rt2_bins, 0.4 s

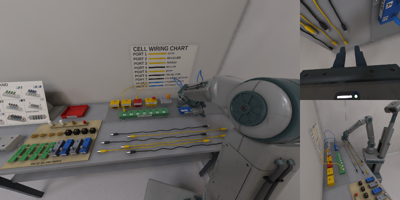R 522 -39 131, 24 -61 -75, 97 14 20, 22. Base. Head 14 37. Camera 8 172 579, 77 20 -61, 25 -97 0

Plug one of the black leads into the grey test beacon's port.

0 123 129 93 88 149 151 205 128 128 128 128 128
